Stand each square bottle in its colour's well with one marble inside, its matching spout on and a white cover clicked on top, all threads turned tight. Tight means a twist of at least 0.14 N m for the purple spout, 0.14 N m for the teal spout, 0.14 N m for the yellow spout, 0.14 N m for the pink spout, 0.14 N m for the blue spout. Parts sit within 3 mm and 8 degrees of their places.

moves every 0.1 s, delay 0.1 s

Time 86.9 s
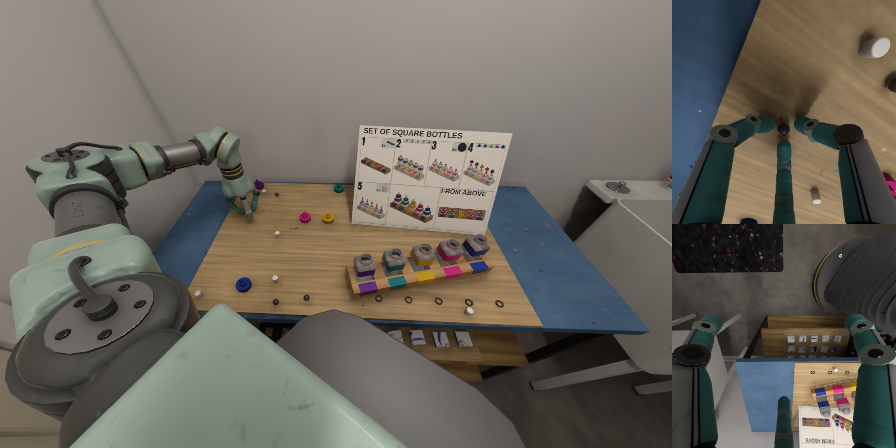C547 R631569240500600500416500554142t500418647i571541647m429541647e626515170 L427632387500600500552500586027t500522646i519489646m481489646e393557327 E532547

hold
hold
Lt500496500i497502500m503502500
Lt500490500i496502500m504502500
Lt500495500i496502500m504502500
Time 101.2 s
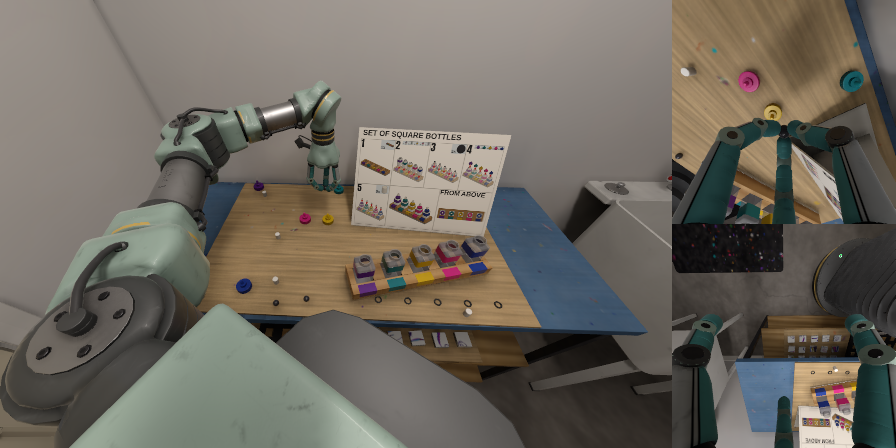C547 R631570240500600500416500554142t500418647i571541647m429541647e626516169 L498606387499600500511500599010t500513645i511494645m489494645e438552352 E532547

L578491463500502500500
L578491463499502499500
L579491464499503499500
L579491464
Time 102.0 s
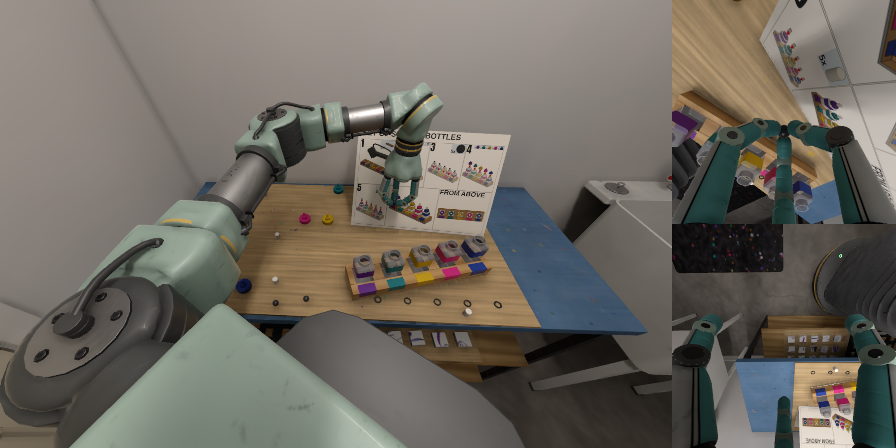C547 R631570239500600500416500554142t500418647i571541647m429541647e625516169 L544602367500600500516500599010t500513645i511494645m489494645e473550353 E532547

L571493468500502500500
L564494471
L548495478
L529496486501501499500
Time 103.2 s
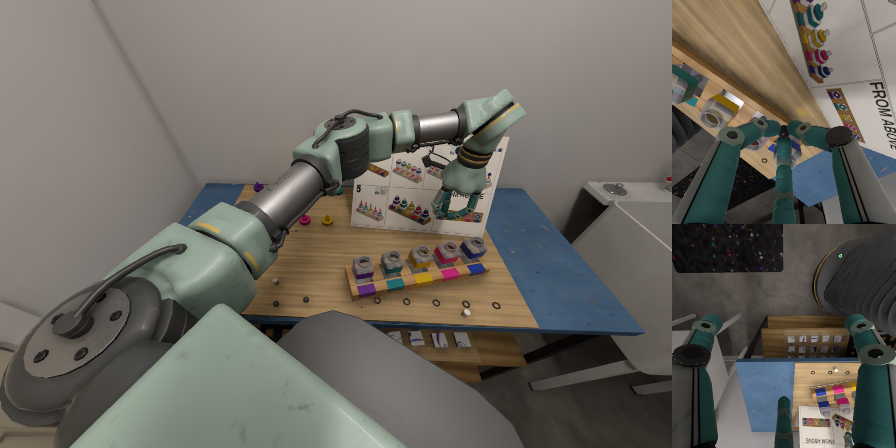C547 R631572240500600500416500554142t500418647i571541647m429541647e625517169 L572601355500600500518500598010t500513645i511494645m489494645e503549342 E532547

hold
hold
Li491506495
hold
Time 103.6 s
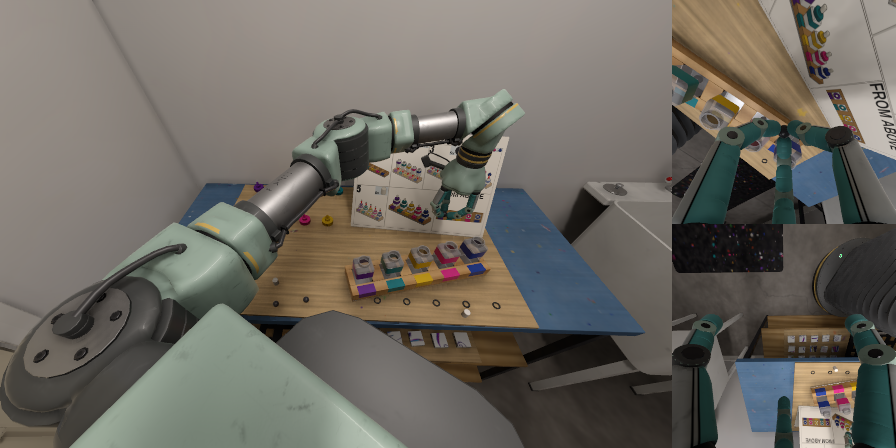C547 R631572240500600500416500554142t500418647i571541647m429541647e626517169 L572601355500600500518500598010t500513645i511494645m489494645e502549342 E532547

hold
B500496500
B500486500
B499471500
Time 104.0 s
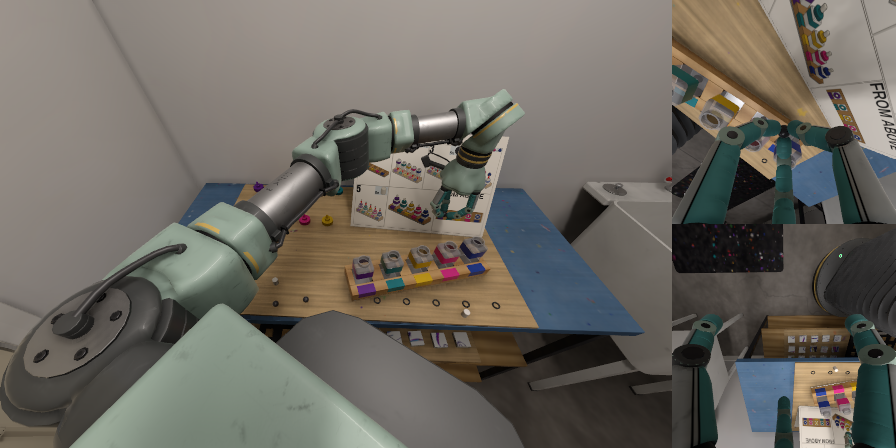C547 R631571239500600500416500553142t500418647i571541647m429541647e627517168 L572601355500600500518500598010t500513645i512494645m489494645e504549341 E532547

B499459499
B498453499
B499454499
B499462500
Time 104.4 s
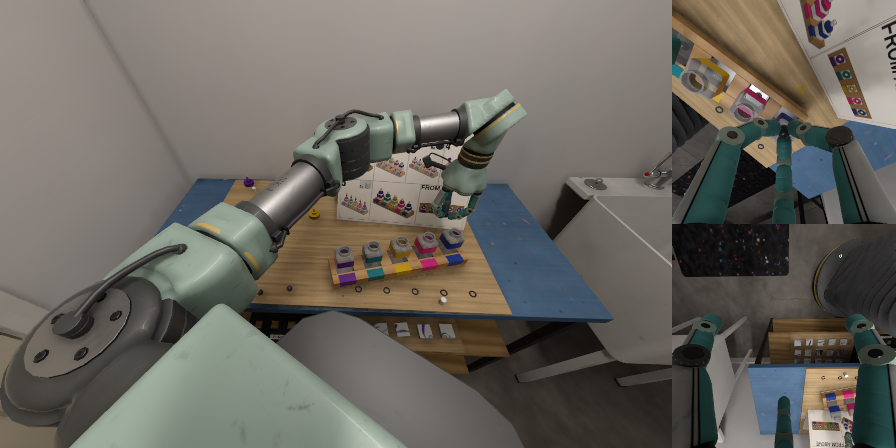C547 R631572240499600500416499554142t500418647i571541647m429541647e625518170 L572601355500600500518500598010t500513645i512494645m489494645e502549342 E532547

B500476500
hold
hold
hold
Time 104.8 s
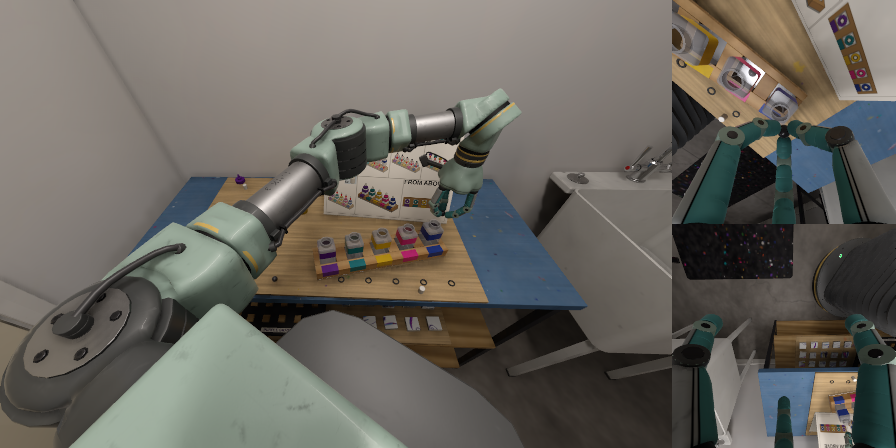C547 R629572240500600500415500553142t500418647i571541647m429541647e624516171 L570601356500600500518500598010t500513645i512494645m489494645e500549343 E532547

hold
hold
hold
hold
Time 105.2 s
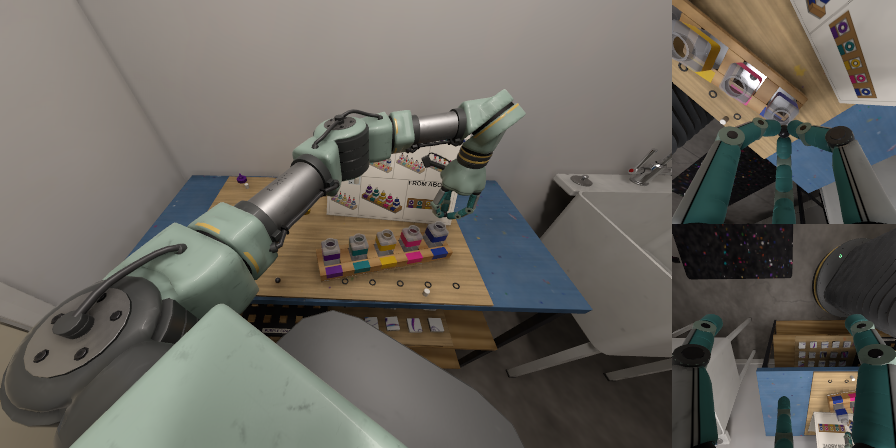C547 R631572239500600500416500554142t500418647i571541647m429541647e626517169 L572601355500600500518500598010t500513645i512494645m489494645e503549342 E532547

hold
hold
hold
hold
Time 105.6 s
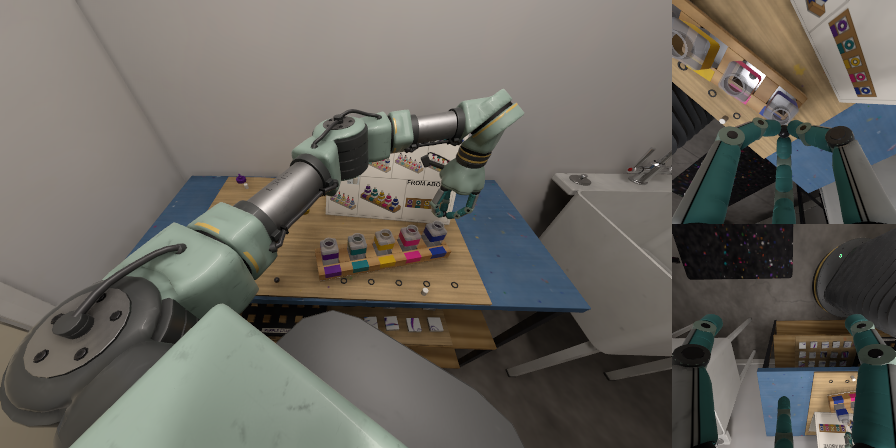C547 R631571240500600500416500554142t500418647i571541647m429541647e626517169 L572601355500600500518500598010t500513645i512494645m489494645e503549342 E532547

hold
L498505497
L496512496500501500500
L495518496
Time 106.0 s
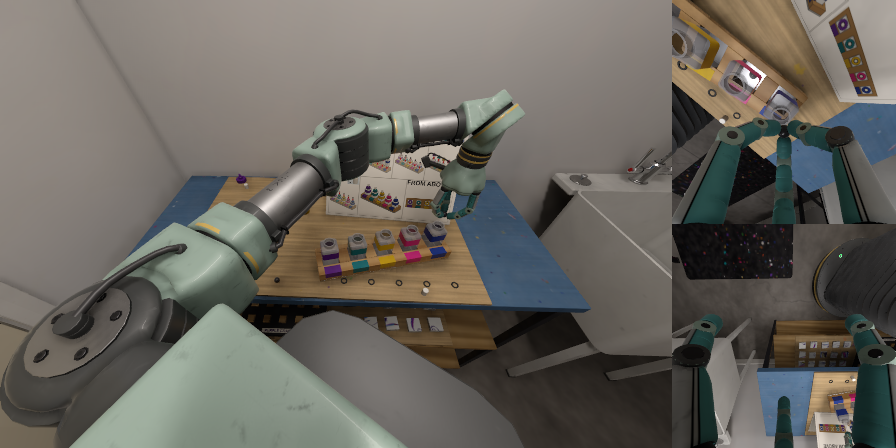C547 R631572240500600500416500554142t500418647i571541647m429541647e625517169 L572602355500600500518500598010t500513645i512494645m489494645e502550342 E532547

L496519497
L497514498
hold
hold
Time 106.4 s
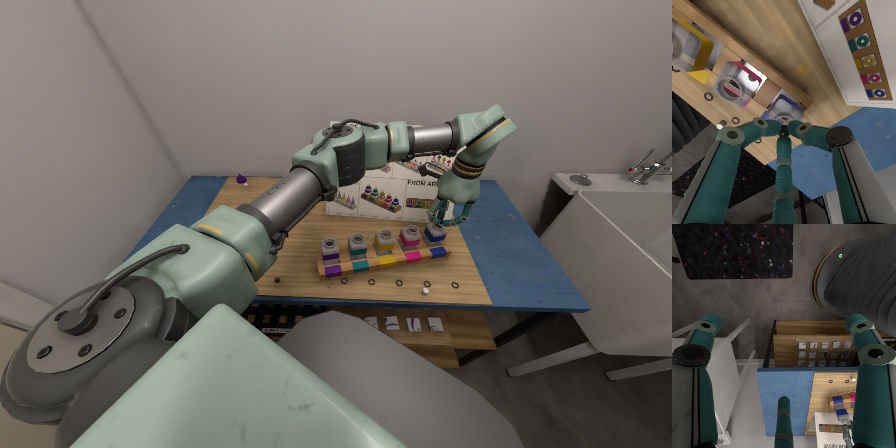C547 R631572240500600500416500553142t500418647i571541647m429541647e626517169 L571607354500600500519500598010t500513645i512494645m489494645e502553342 E532547

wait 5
L498498500
hold
hold
L498498500t500496498i495503497m505503497
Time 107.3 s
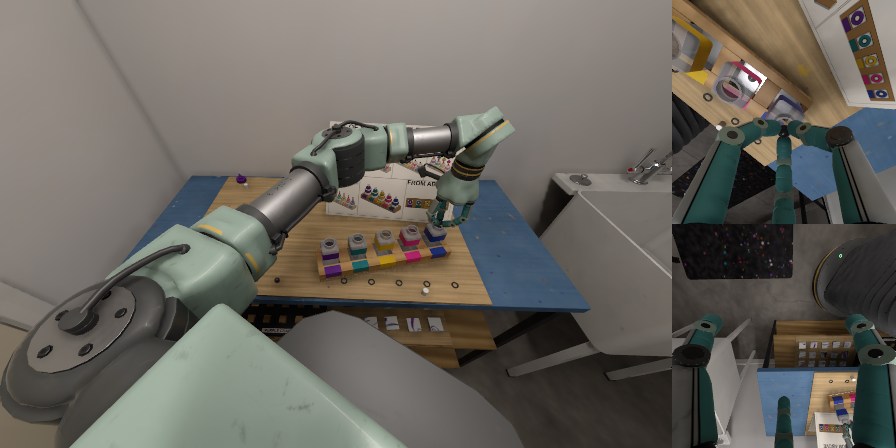C547 R631572240500600500416500554142t500418647i571541647m429541647e625517169 L571608354500600500519500598010t500513645i512494645m489494645e501554343 E532547

L498497500t500499500i499500500m501500500
Lt500502500i501499500m499499500
L498495499t500503500i502499500m498499500
L496487499500501500500t500504500i503498500m497498500
L492477498500503500500t500505500i505497500m495497500
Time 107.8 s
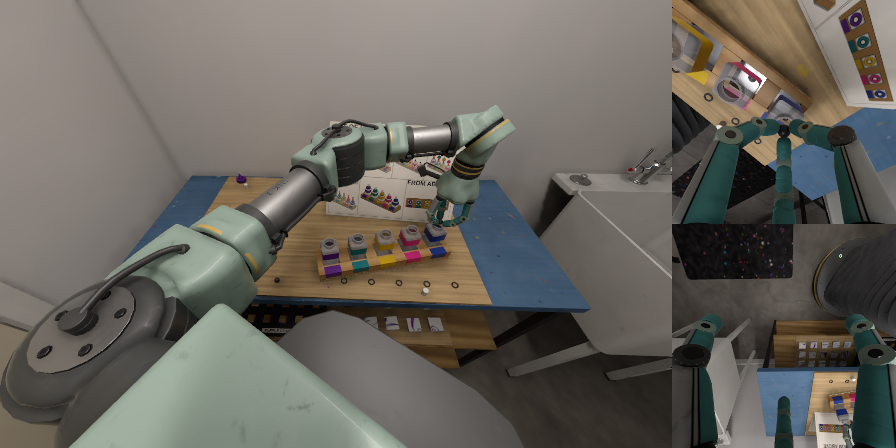C547 R631572240500600500416500554142t500418647i571541647m429541647e625517169 L571607354500600500519500598015t500517646i514492645m487492645e501553343 E532547

L475472496500504500500t500505501i505497501m494497501
L457472493500505500500t500504501i504497501
L437481489500505500500t500503501i503498501m497498501
L427489488500505500500
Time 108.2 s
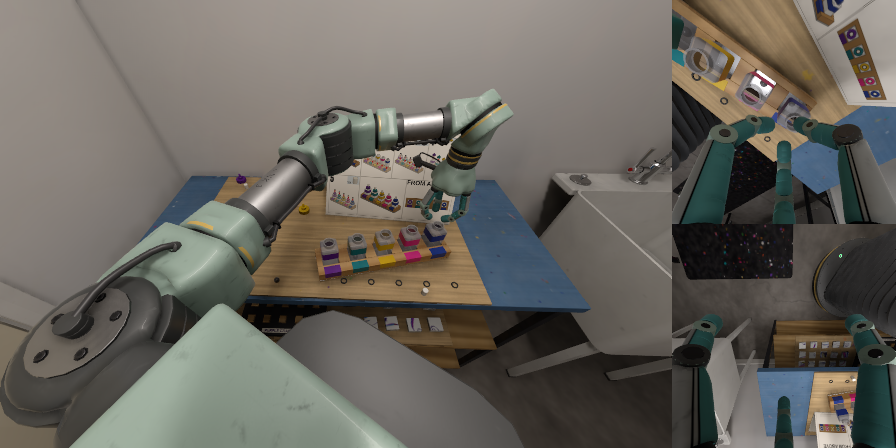C547 R631572240500600500416500554142t500418647i571541647m429541647e625517169 L561599353500600501524500597027t500522646i519489646m481489646e491548348 E532547

L430497488
L441501489499502500500
L461502492
L479501495499501500500
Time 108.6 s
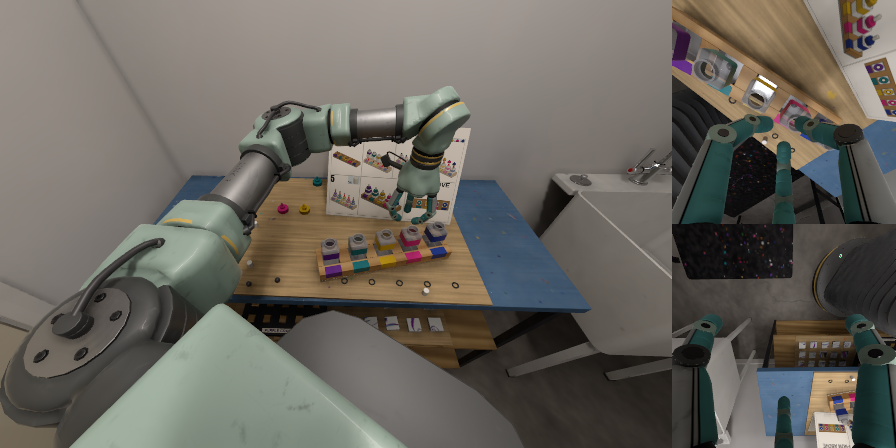C547 R631571240500600500416500553142t500418647i571541647m429541647e626517169 L544598350500600501527499596029t500523647i520489646m481489646e476549352 E532547

hold
hold
hold
hold
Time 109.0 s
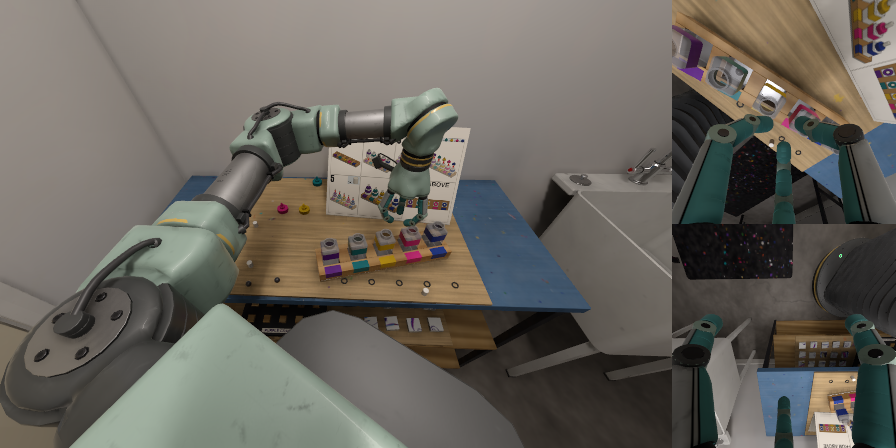C547 R631572240500600500416500554142t500418647i571541647m429541647e626517169 L540599349500600500527500596029t500523647i520489646m481489646e470550353 E532547

B499500501
B493501511
B481502528
B470503546
B464503555
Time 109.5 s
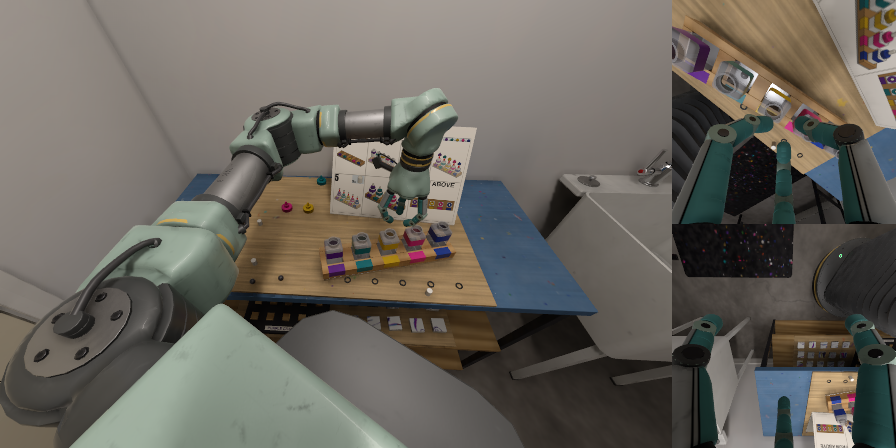C547 R630572239499600500416500554142t500418647i571541647m429541647e624517168 L539599348499600500527501596029t500523647i520489646m481489646e464550350 E532547

B465504553
B472503540
B486502521
hold
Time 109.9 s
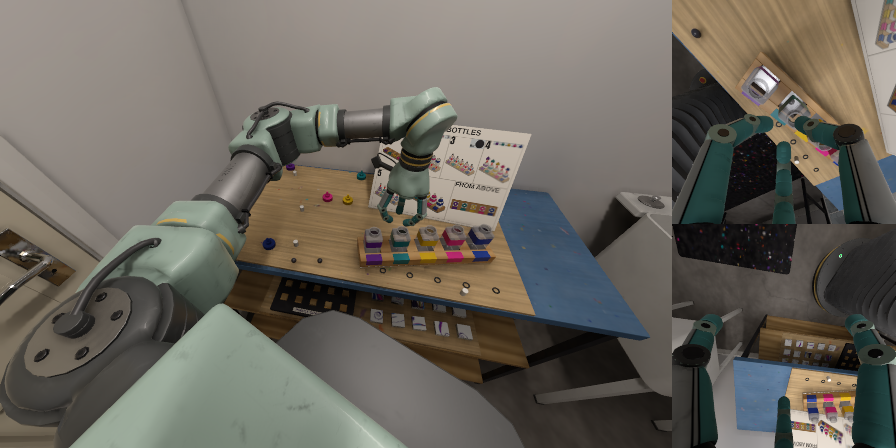C547 R632571240501600500416500553142t500418647i571541647m429541647e628517171 L541598350501600500527499596029t500523647i520489646m481489646e473550354 E532547

hold
hold
hold
hold
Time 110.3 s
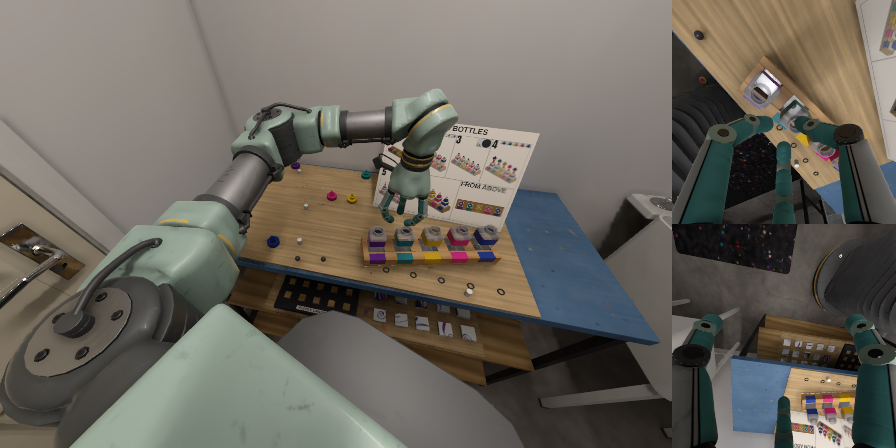C547 R631572240499600499416500554142t500418647i571541647m429541647e625517168 L540599349500600499527501596029t500523647i520489646m481489646e469550352 E532547

hold
hold
hold
hold
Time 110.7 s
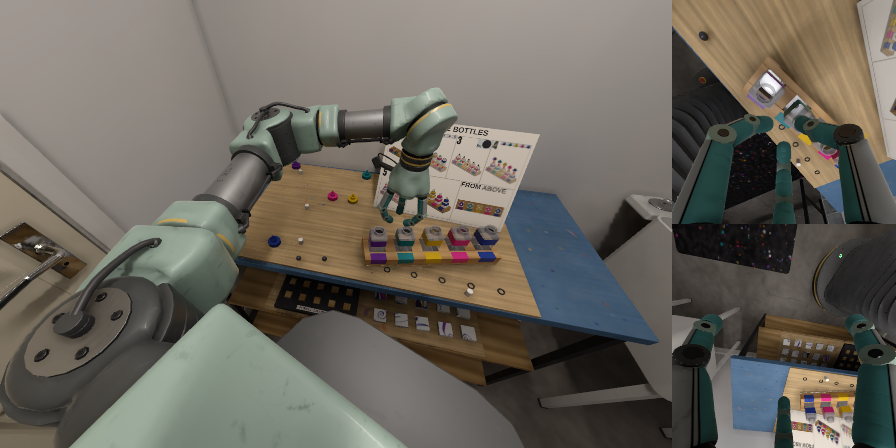C547 R631571240500600500416500554142t500418647i571541647m429541647e626517170 L541598349500600500527500596029t500523647i520489646m481489646e471550354 E532547

hold
hold
hold
hold
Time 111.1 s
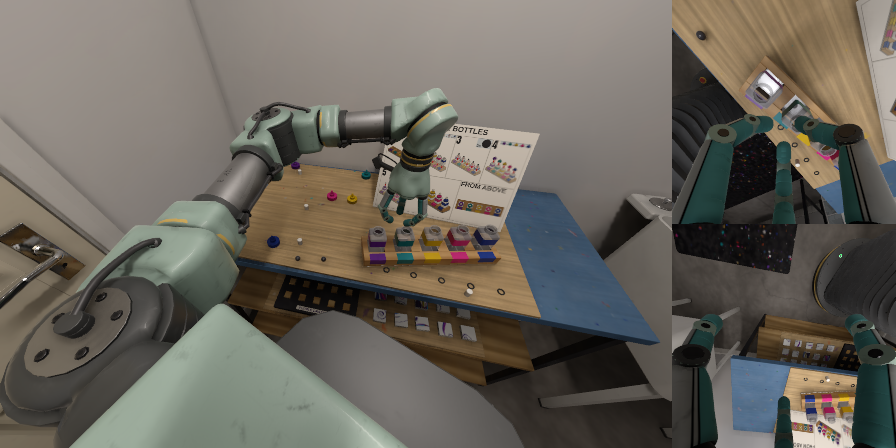C547 R631572240500600500416500554142t500418647i571541647m429541647e626517169 L540599349500600500527500596029t500523647i520489646m481489646e470550353 E532547

L486494498500502500500t500499500i499500500
L473491497500504500500
L452495495500504500500
L437505493500504500500
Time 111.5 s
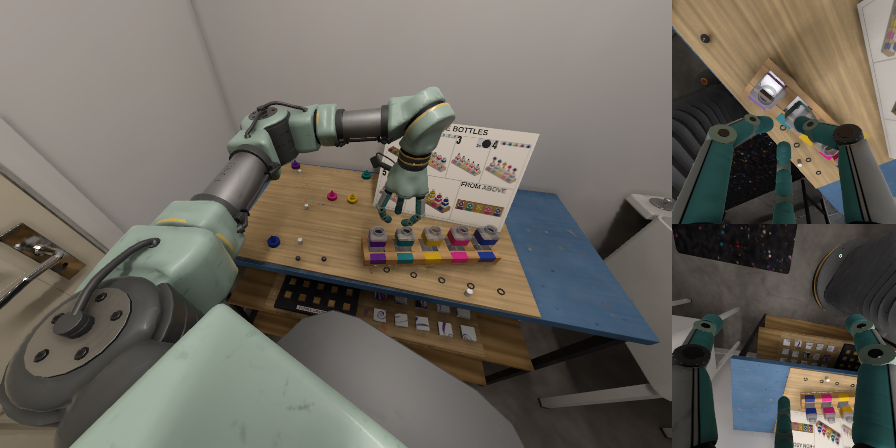C547 R631572240500600500416500554142t500418647i571541647m429541647e625517169 L536597349500600500530500596028t500522647i519489646m481489646e464549354 E532547

L427518492
L424528491500502500500
L427538491500502500500
L432545491500502500500
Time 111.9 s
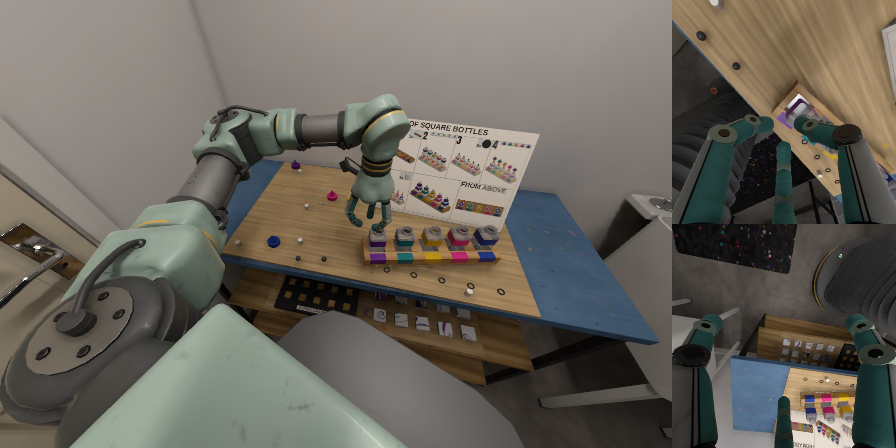C547 R631572240500600500416500554142t500418647i571541647m429541647e626517169 L518601347500600500532500595028t500522647i519489646m481489646e448552354 E532547

L439551492
L446553493499502501500
L459549495499502501500
L472542496500503500500
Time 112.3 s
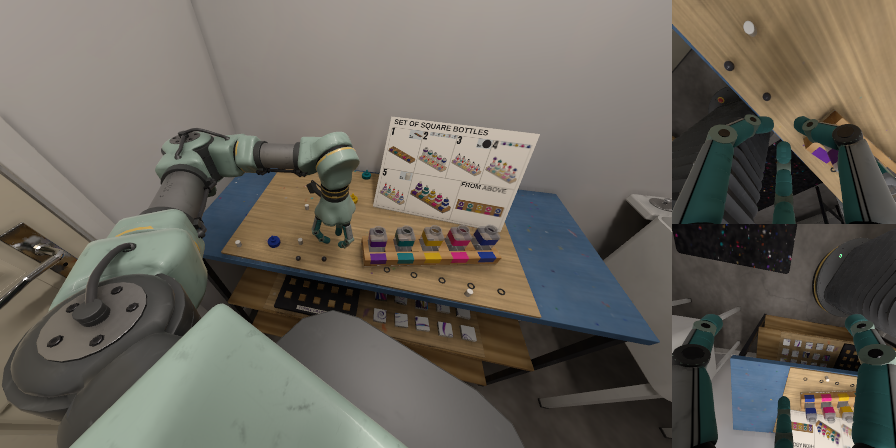C547 R631572240500600500416500554142t500418647i571541647m429541647e626517169 L499616345500600500534500594028t500522647i519489646m481489646e428561349 E532547

L485528498
hold
L498505499
hold
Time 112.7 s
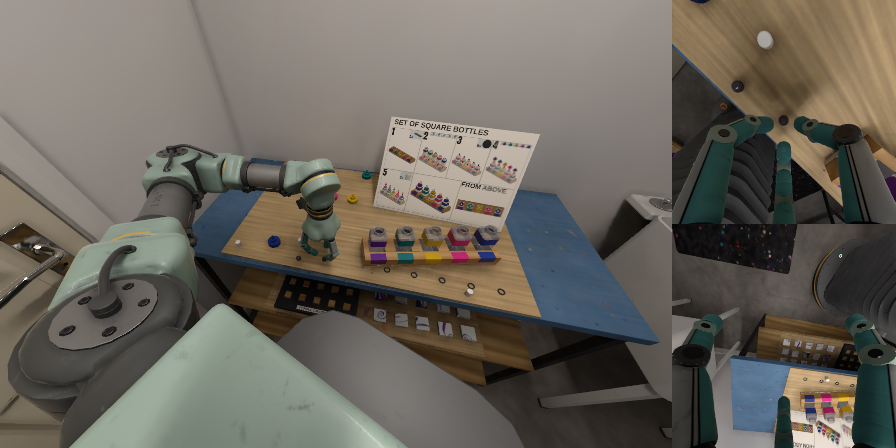C547 R631572240500600500416500554142t500418647i571541647m429541647e626517169 L492627344500600500536500593028t500522647i519489646m481489646e421565346 E532547

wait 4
L500499500
hold
hold
L500499499
hold
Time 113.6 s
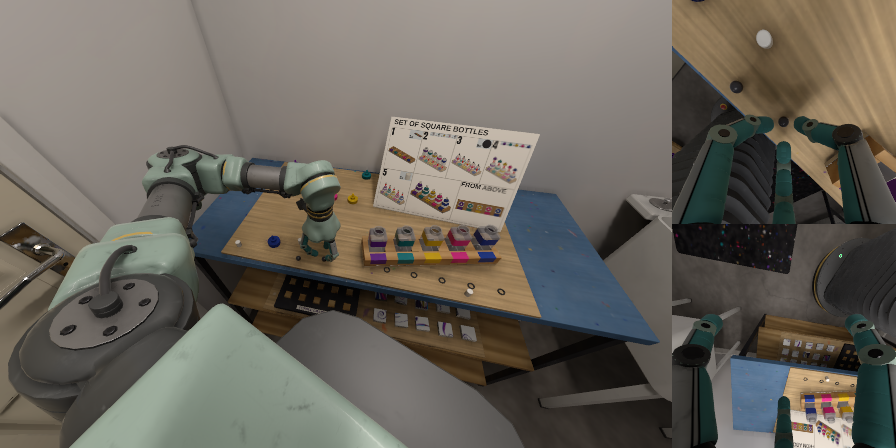C547 R631572240500600500416500554142t500418647i571541647m429541647e626517169 L492628344500600500536500593028t500522647i519489646m481489646e421566346 E532547

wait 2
L499504499
L500510498500500501500
L500515498
L500517498
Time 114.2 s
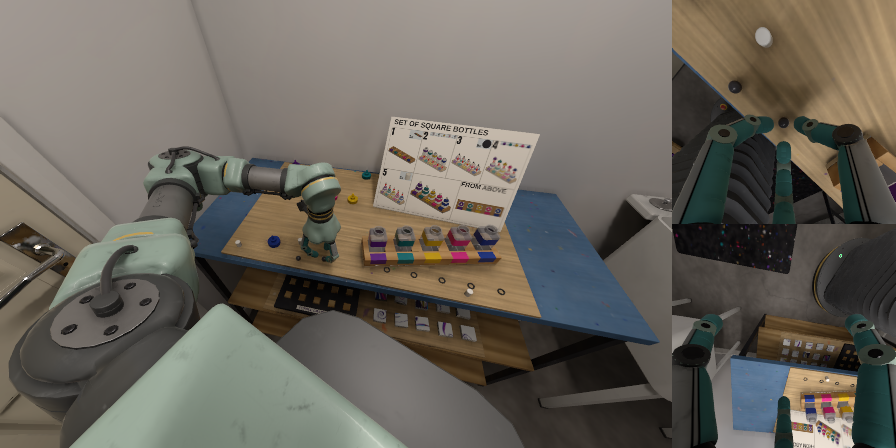C547 R631572240500600500416500554142t500418647i571541647m429541647e626517169 L492630344500600500536500593028t500522647i519489646m481489646e422566346 E532547

L499514499
L499511499
hold
hold
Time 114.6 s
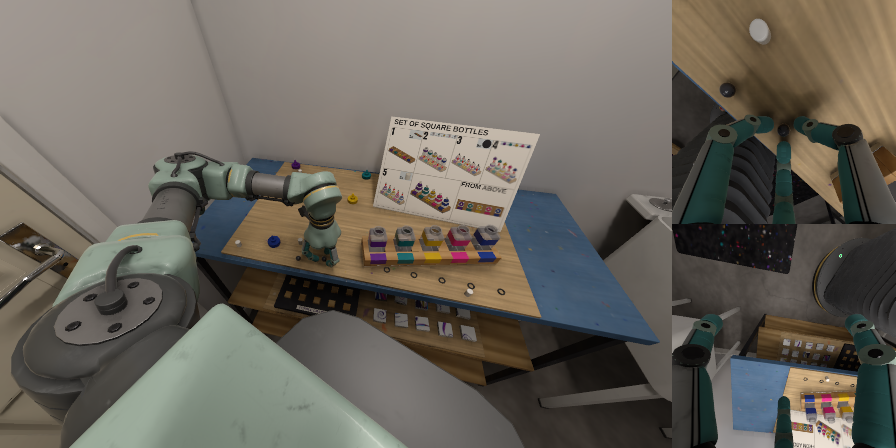C547 R631572240500600500416500554142t500418647i571541647m429541647e626517169 L492634343499600500536500593028t500522647i519489646m481489646e422569346 E532547

hold
hold
Lt500496500i497502500m503502500
Lt500495500i492505500m509505500
Lt500495500
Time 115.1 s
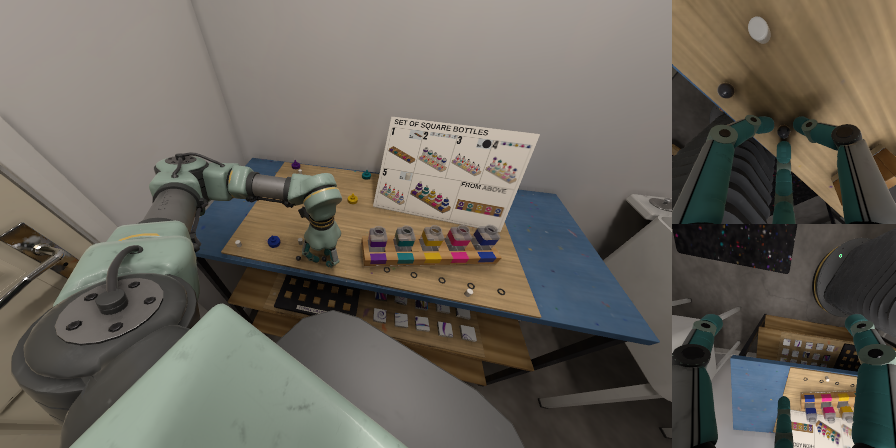C547 R631572240500600500416500554142t500418647i571541647m429541647e626517169 L492635343499600500536500593022t500519647i516490646m483490647e422569345 E532547

Lt500495500i496503500m504503500
Lt500495500i497502500m503502500
Lt500497499i496502498m504502498
Lt500494497i491505495m509505495
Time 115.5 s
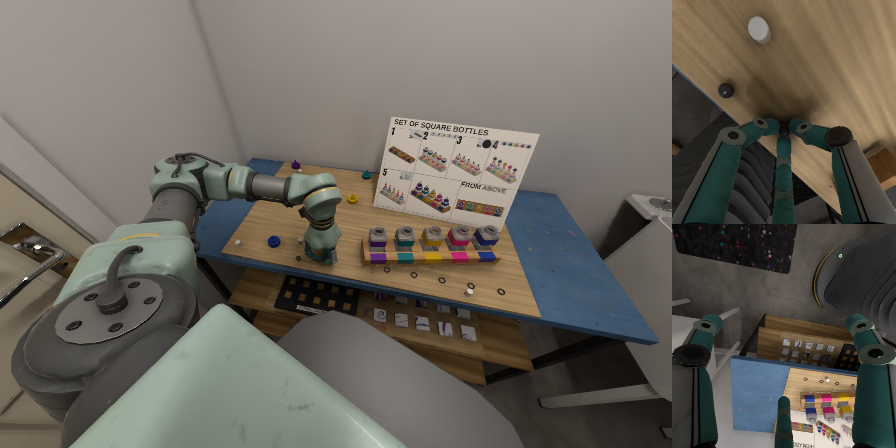C547 R631572240500600500416500554142t500418647i571541647m429541647e626517169 L492635343499600500536500593013t500515647i512493647m488493647e422569345 E532547

Lt500491494i486508491m514508491
Li487508492
Li488507493m512507493
L499498499
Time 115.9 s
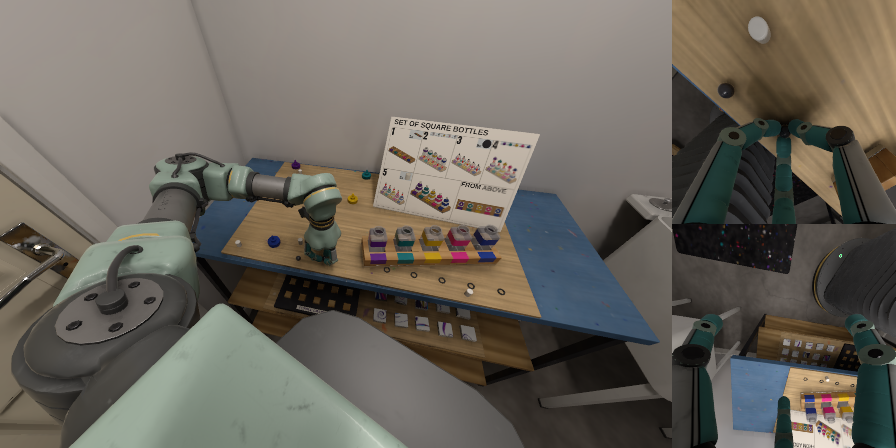C547 R631572240500600500416500554142t500418647i571541647m429541647e626517169 L492635343499600500536500593010t500515646i511494646m489494646e422569345 E532547

L499490500
L500479500
L504466501500502499500
L510457501500504500500
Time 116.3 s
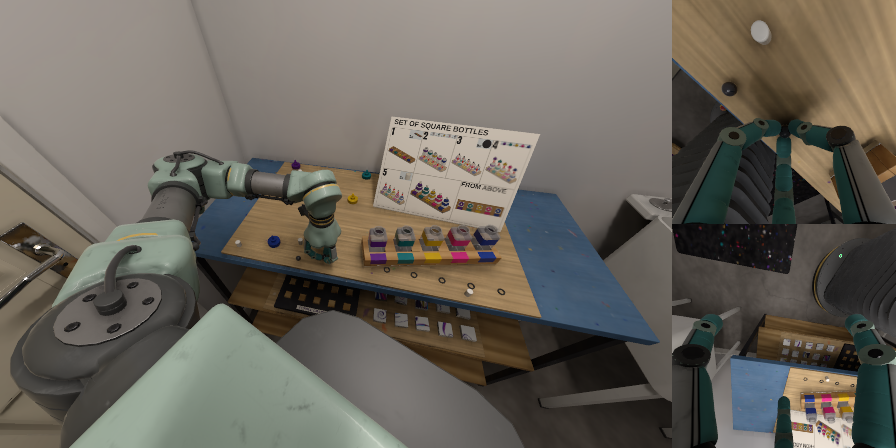C547 R631572240500600500416500554142t500418647i571541647m429541647e626517169 L492630343499600500537500593010t500515646i511494646m489494646e423567346 E532547

L523447503500506500500
L537440505500506500500
L551438508499506500500
L561441509499505500500
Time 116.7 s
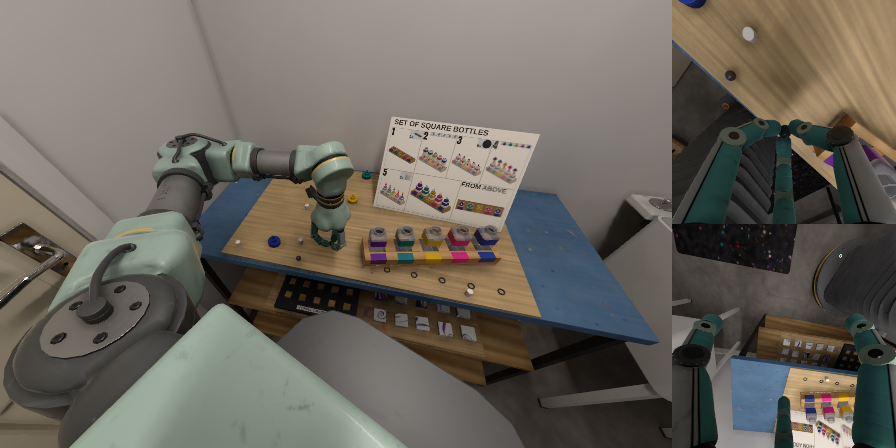C547 R631572240500600500416500554142t500418647i571541647m429541647e626517169 L500616345500600500541500591010t500515646i511494646m489494646e428561349 E532547

L568450510500506500500
L570463511500506500500
L561485509500507500500
L547505507500506500500
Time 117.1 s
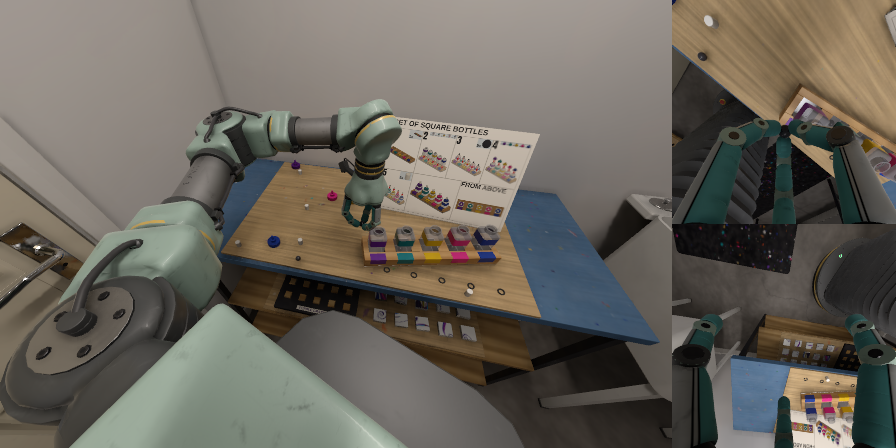C547 R631572240500600500416500554142t500418647i571541647m429541647e626517169 L520601348499600499547501588010t500515646i511494646m489494646e448552354 E532547

L527519504500505499500
L512522502
L503516501
hold
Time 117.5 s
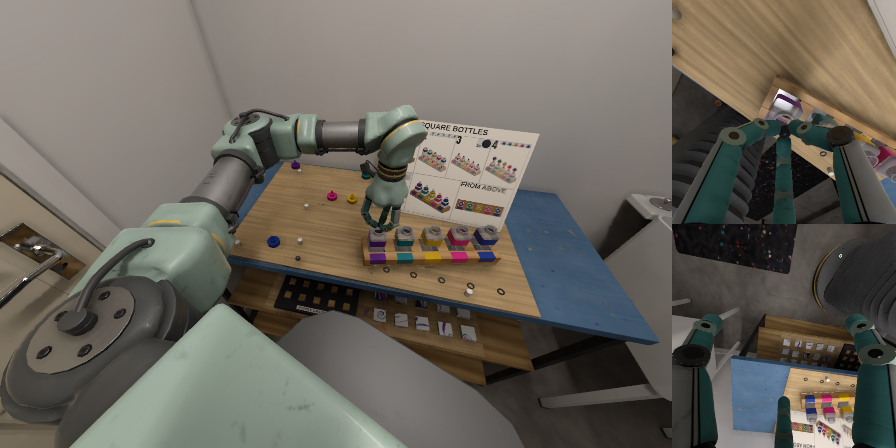C547 R631572240500600500416500554142t500418647i571541647m429541647e626517169 L530607350500600499552501586010t500515646i511494646m489494646e460554354 E532547

hold
L499500499501500500500
hold
hold
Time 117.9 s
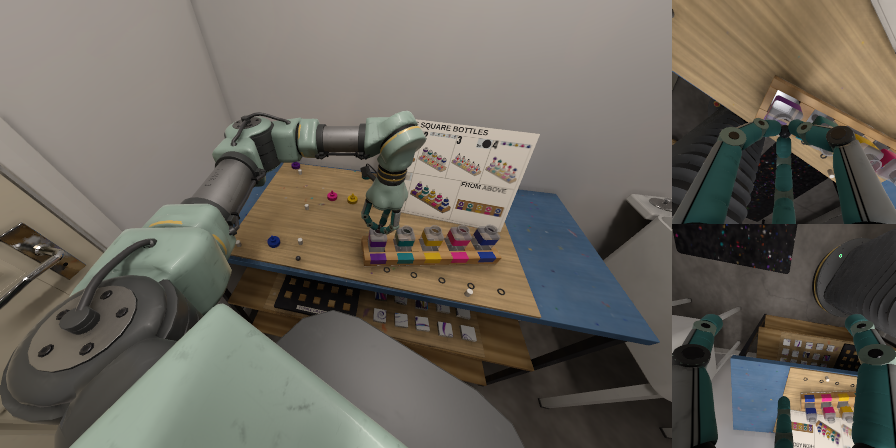C547 R631572240500600500416500554142t500418647i571541647m429541647e626517169 L530608350500600500552500586010t500515646i511494646m489494646e460554354 E532547

L498498500t500493497i491505495m509505495
L498497500t500498499i497502498m503502498
L498496500t500501500i501500500m499500500
L498495499t500502500i502499500m498499500
L498487499t500503500i503498500m497498500
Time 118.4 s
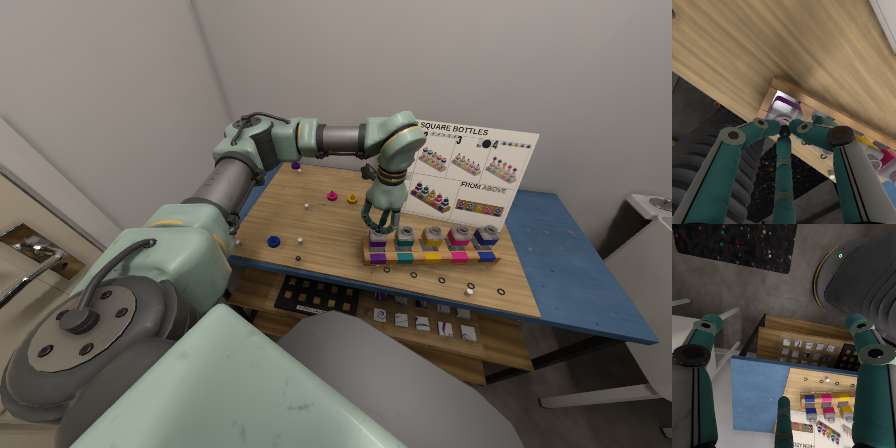C547 R631572240500600500416500554142t500418647i571541647m429541647e626517169 L530607350500600500552500586012t500516646i512493646m488493646e460554354 E532547

L494478499t500504500i503498500m497498500
L479472498t500505500i505497500m495497500
L460475496i505497500m495497500
L440488494i504498501m496498501
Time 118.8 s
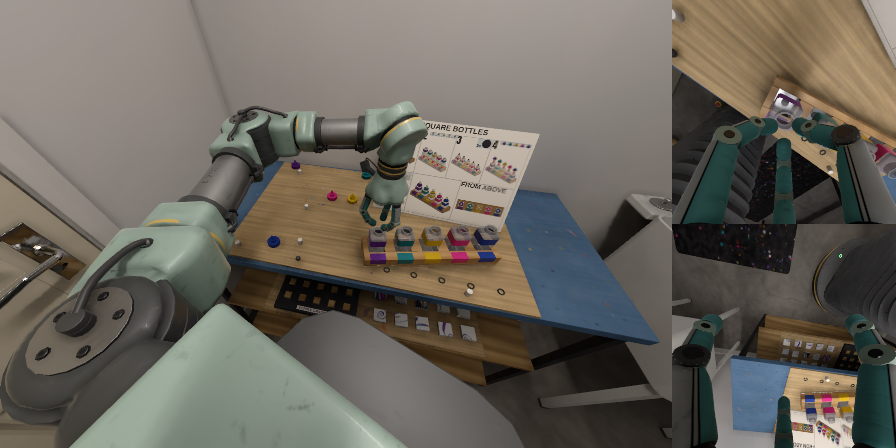C547 R631572240500600500416500554142t500418647i571541647m429541647e626517169 L528603349500600500552500586021t500520646i515491646m485491646e458551354 E532547

L426504492
L420518491
L420527491
L422534491
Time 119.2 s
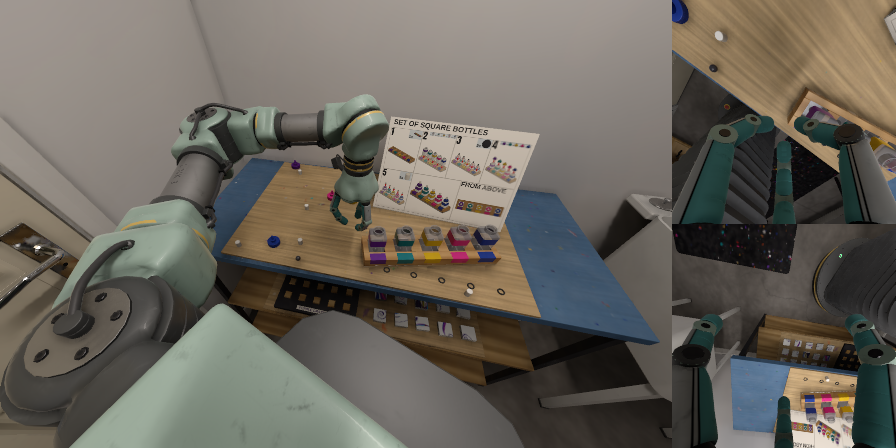C547 R631572240500600500416500554142t500418647i571541647m429541647e626517169 L506602347500600500552499586028t500522646i519489647m481489647e433552351 E532547

L425538492t500500501
L429543492
L437547493
L452546494
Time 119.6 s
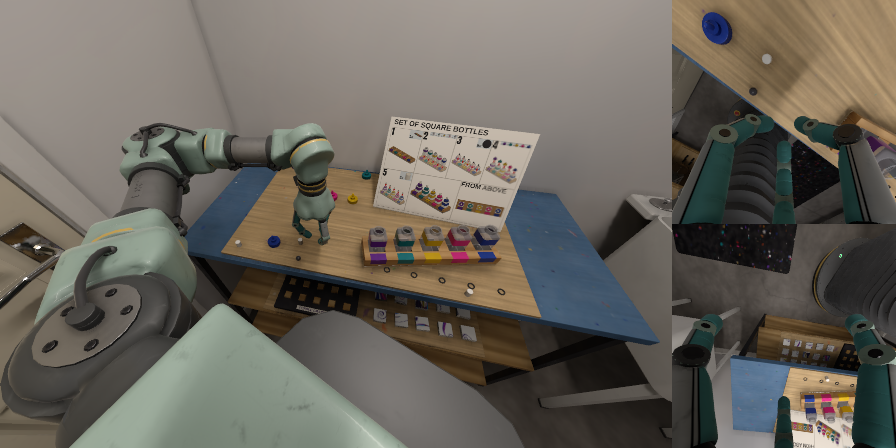C547 R631572240500600500416500554142t500418647i571541647m429541647e626517169 L483615345500600500552500586028t500522647i519489647m481489647e411557341 E532547

L468541496
L483528497
hold
hold
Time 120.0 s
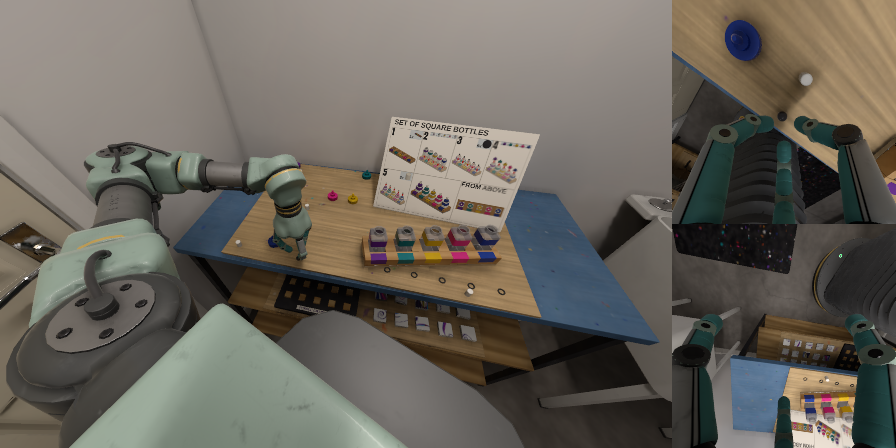C547 R631572240500600500416500554142t500418647i571541647m429541647e627517170 L473626344500600500552500586028t500522647i519489647m481489647e404560337 E532547

hold
L499499499
hold
L499500499e502506501
L500505500
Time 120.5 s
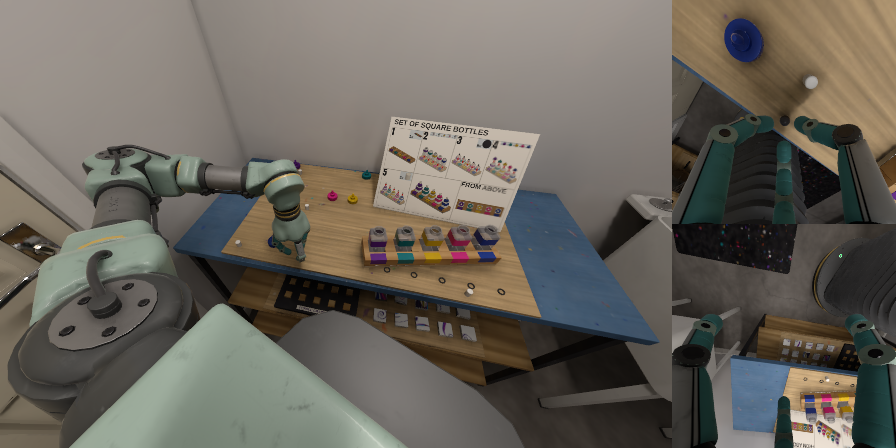C547 R631572240500600500416500554142t500418647i571541647m429541647e626517170 L473628344500600500552500586028t500522647i519489647m481489647e403560336 E532547

L501510499
L501514500
L500516499
L500515499
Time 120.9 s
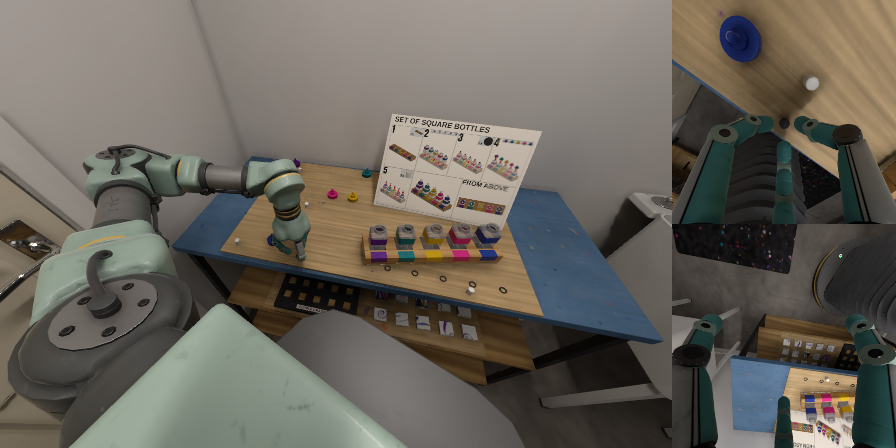C547 R631569240500600500416500554142t500418647i571541647m429541647e626516170 L473628344500600500552500586028t500522647i519489647m481489647e404561336 E532547

L500511499
hold
L499503500
hold
